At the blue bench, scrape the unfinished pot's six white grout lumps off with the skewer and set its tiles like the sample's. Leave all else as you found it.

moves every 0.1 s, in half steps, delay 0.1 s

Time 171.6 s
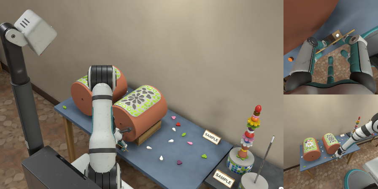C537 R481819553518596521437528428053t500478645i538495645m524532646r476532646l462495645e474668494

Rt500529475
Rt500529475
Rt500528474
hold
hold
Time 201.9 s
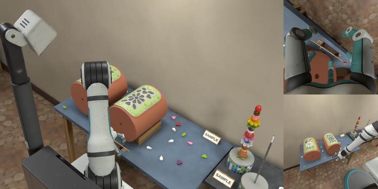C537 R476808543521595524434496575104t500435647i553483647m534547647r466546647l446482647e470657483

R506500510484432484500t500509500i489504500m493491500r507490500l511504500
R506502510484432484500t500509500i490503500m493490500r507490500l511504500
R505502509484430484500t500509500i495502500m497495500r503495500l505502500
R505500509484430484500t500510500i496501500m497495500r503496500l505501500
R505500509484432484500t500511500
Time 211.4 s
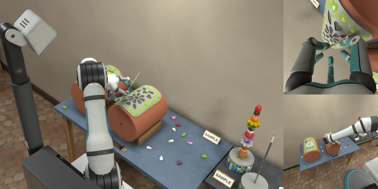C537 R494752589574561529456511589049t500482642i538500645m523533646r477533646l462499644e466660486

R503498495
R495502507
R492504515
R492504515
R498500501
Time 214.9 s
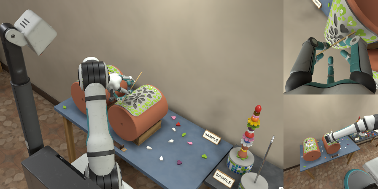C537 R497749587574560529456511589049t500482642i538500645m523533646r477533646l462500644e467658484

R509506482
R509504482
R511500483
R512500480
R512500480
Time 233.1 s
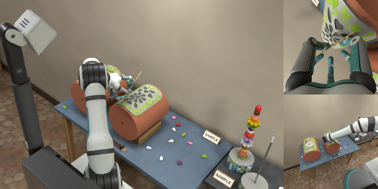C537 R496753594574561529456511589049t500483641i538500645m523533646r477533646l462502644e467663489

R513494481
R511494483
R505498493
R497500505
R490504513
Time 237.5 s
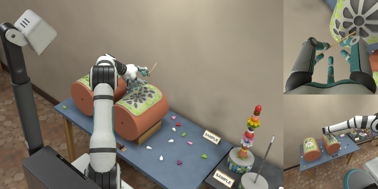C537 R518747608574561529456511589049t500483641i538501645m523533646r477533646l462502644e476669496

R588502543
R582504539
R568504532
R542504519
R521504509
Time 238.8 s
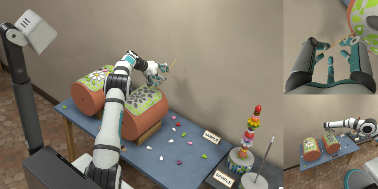C537 R543749622574560529456511589049t500483641i538501645m523533646r477533646l462502644e487684505

R487506503
R485508504
R491504502
R501502492
R507502484
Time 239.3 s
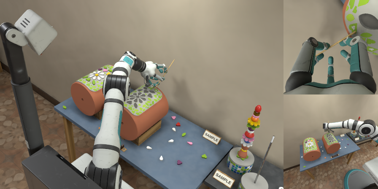C537 R541751623574560529456511589049t500483641i538501645m523533646r477533646l462502644e486686506

R510502481
R510502481
R507500486
hold
hold
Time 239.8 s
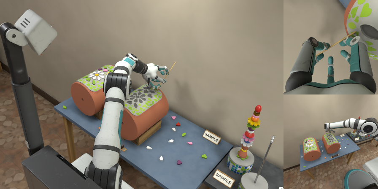C537 R543752620574560529456511589049t500483641i538501645m523533646r477533646l462502644e487683504

R495496504
R491494511
R489494515
R491494511
R499498498
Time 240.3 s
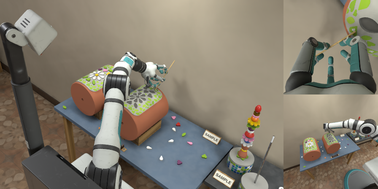C537 R541752622574560529456511589049t500483641i538500645m523533646r477533646l462502644e486685506

R505500488
R510502481
R510504481
R507502486
hold
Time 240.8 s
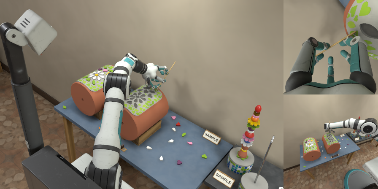C537 R543752620574561529456511589049t500483641i538501645m523533646r477533646l462502644e487683505

hold
hold
R498496504
R495494512
R490494516
R490494513
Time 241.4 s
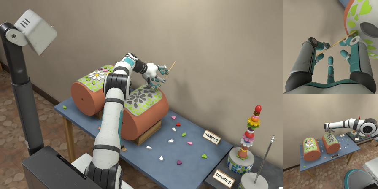C537 R542752621574561529456511589049t500483641i538500645m523533646r477533646l462502644e487684505

R498498501
R507500489
R513502481
R513504481
R505500493
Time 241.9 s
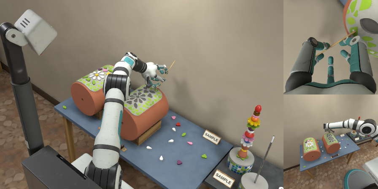C537 R542752621574561529456511589049t500483641i538500645m523533646r477533646l462502644e487685505

R495496507
R490494513
R489494512
R498496501
R507500489
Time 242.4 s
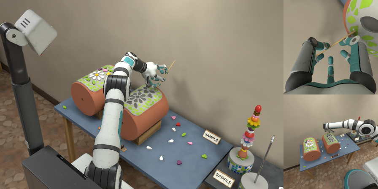C537 R542752623574561529456511589049t500483641i538499645m523533646r477533646l462502644e486687506

R513502481
R511502483
R505500493
R495494507
R490492513
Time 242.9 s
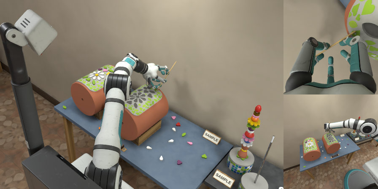C537 R544753621574560529456511589049t500483641i538500645m523533646r477533646l462502644e487684505

R490494513
R498496501
R507500486
R512502480
R511502483
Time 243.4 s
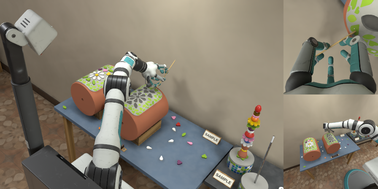C537 R543752623574561529456511589049t500483641i538500645m523533646r477533646l462502644e487686506

R503498495
R495494507
R490494513
R492494512
R498496501
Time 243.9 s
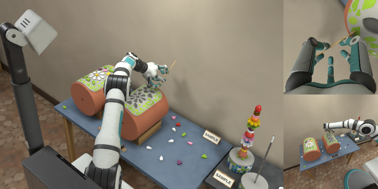C537 R543752623574560529456511589049t500483641i538500645m523533646r477533646l462502644e487687506

R505500488
R510502481
R511502483
R505498493
R495494507
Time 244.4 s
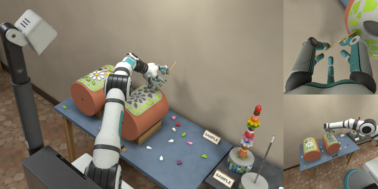C537 R544753621574560529456511589049t500483641i538500645m523533646r477533646l463502644e487685505

R489492515
R490492513
R491488508
R490484503
R484482506
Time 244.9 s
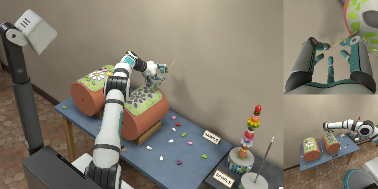C537 R542752625574560529456511589048t500484640i538500645m523533646r477533646l463502644e486688507

R479486510
R476496512
R478502511
R484506508
R490508503t500502497
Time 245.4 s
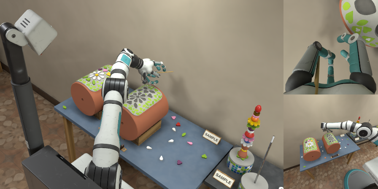C537 R537750628574560529456511589043t500508620i538488647m523533646r477533646l463489646e484692509

R498506494
hold
hold
hold
hold
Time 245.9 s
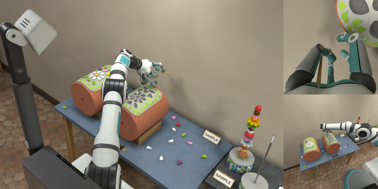C537 R536751628574560529456511589044t500510617i538487647m523533646r477533646l462488646e484693509

hold
hold
R501496494
R499492493
R498490491502502499500
R497486487503502497500
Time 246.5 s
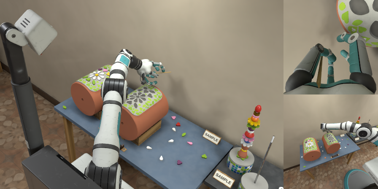C537 R536751628574560529456511589044t500510617i538487647m523533646r477533646l462488646e484692509

R496482483503504497500
R496476477503504495500
R497476471503506495500
R498478463505510496500
R500482456503512497500
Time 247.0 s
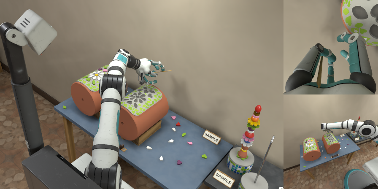C537 R535746623578556528460510591044t500510617i538487647m523533646r477533646l462488646e482686506

R503490448500514497500
R507496440500516497500
R513500432502518499500
R517502426502520499500
R520502421500522500500
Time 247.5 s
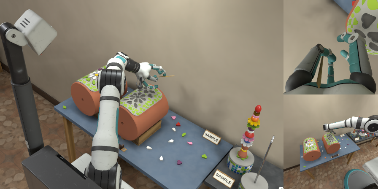C537 R537745607582554518474509596044t500510617i538487647m523533646r477533646l462488646e482676501

R523502418500522500500
R523500418499522498500
R522504417499522498500
R523512415500522500500
R525522411500522500500
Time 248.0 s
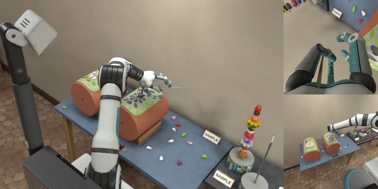C537 R543746585584554501493509599044t500510617i538487647m523533646r477533646l462488646e483667494

R526532410500522500500
R525538411500522500500
R523542413498520501500
R522544417498518501500
R520546424500518500500
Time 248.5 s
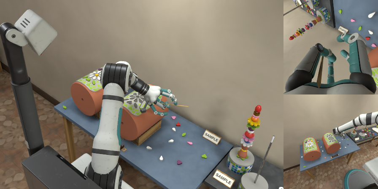C537 R550756562583554485512509599044t500510617i538487647m523533646r477533646l462488646e487663489

R518550428500518500500
R516556432500516503500
R514560433500514503500
R514564436501514502500
R511566439501512502500
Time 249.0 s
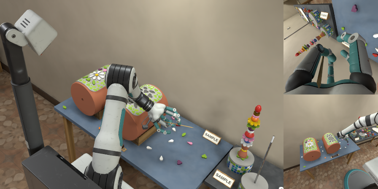C537 R554772543580554473526509596044t500510617i538487647m523533646r477533646l462488646e491664490

R511568444500512503500
R510566450500510503500
R508562460501508504500
R507556465501508504500
R506552469499508506500
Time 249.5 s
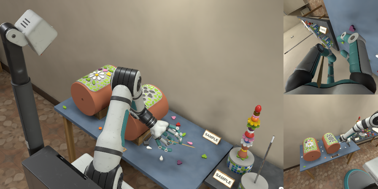C537 R557789530575556466535510593044t500510617i538487647m523533646r477533646l462488646e495670494

R504548473501506507500
R505540478502504509500
R506536479503504510500
R506530485503504510500
R504524489502502509500
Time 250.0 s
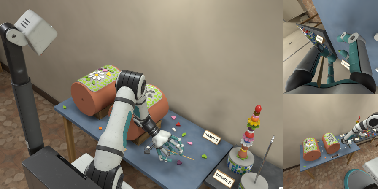C537 R558802524569562463539511591044t500510617i538487647m523533646r477533646l462488646e499675497

R502518493502500509500
R502512493501500507500
R502508496501500504500
R500506497501500504500
hold
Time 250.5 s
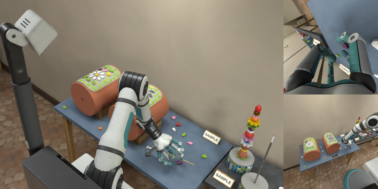C537 R558806523565566463539513591044t500510617i538487647m523533646r477533646l462488646e502676497

hold
R502498499
hold
hold
hold
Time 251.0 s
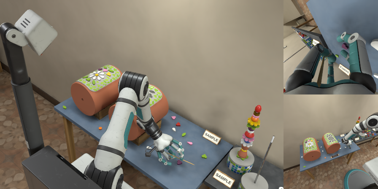C537 R559807523564567463538513591044t500510617i538487647m523533646r477533646l462488646e502676497

R500500497501502502500
R500500497504504505500
R503500497508504506500
R505500496509506508500
R506504495509508511500
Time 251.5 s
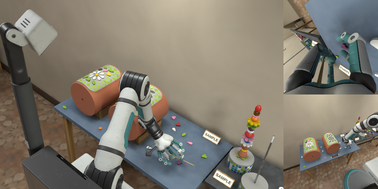C537 R559807523561570464540511591044t500510617i538487647m523533646r477533646l462488646e503676497

R506506495510508512500
R508508494512508514500
R508508494512508514500
R508508494512508511500
R506508495509508508500
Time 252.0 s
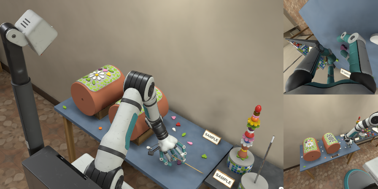C537 R560810522550580467546508588044t500510617i538487647m523533646r477533646l462488646e507673493

R505508493506508508500
R505508493505506506500
R503506495504502505500
R502502496503500503500
R500500497503502503500
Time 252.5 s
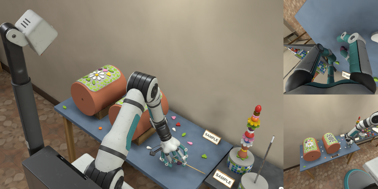C537 R561812522544584469550506586044t500510617i538487647m523533646r477533646l462488646e510673492

R499500498505504503500
R496502498508506506500
R495502497511506509500
R496504498515508511500
R496504498517510511500
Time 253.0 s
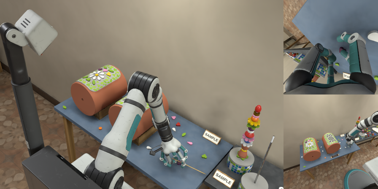C537 R560813522537589473553503584044t500510617i538487647m523533646r477533646l462488646e511672490

R495506497518512516500
R492506496520514517500
R493506498520514517500
R493506498520514517500
R495508497520514517500
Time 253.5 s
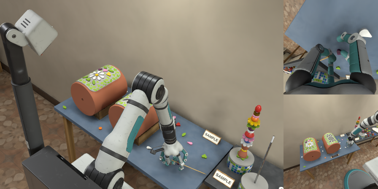C537 R558816522521597485563498577044t500510617i538487647m523533646r477533646l462488646e515669485

R495508497520516517500
R495506497518514516500
R495504497516512516500
R495504497513512513500
R496504498511510509500
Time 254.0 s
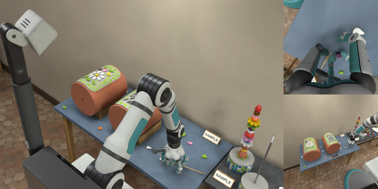C537 R556818522506600499573496568044t500510617i538487647m523533646r477533646l462488646e520668481

R497504497509506508500
R499502496507504505500
hold
hold
Rt500508496
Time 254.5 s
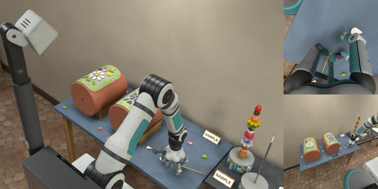C537 R555819522501600505577496564044t500510617i538487647m523533646r477533646l462488646e522668479

Rt500503508
Rt500488519
Rt500487509
Rt500488505
Rt500487504
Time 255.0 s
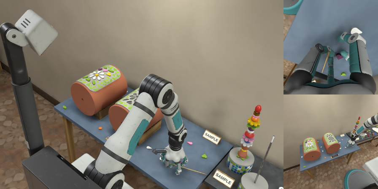C537 R555819522501600505577496564039t500503629i538487647m523533646r477533646l462488646e522668479

Rt500487505
Rt500486505
Rt500486504
Rt500485504
Rt500484504
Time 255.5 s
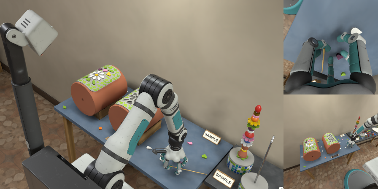C537 R555819522501600505577496564048t500484635i538487647m523533646r477533646l462488646e522668479

Rt500486505
Rt500483509
Rt500487508
hold
hold
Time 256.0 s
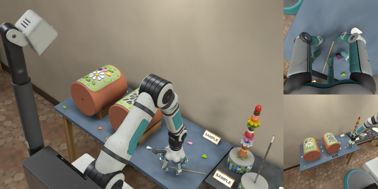C537 R555819522501600505577496564064t500461646i538487647m523533646r477533646l462488646e522668479

hold
hold
hold
hold
hold
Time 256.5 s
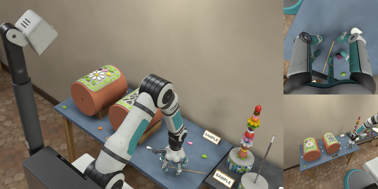C537 R555819522501600505577496564065t500459646i538487647m523533646r477533646l462488646e522668479

hold
R500496500
R499486498
R503472497501502502500
R522454495497514503500
R540444492493526504500
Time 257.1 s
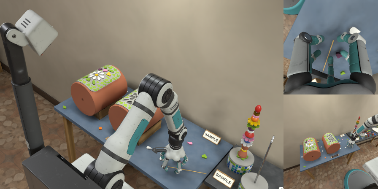C537 R556816522501600505577496564065t500459646i538487647m523533646r477533646l462488646e521666478

R540454492493526504500
R526470494496518501500
R512486495497508500500
hold
hold
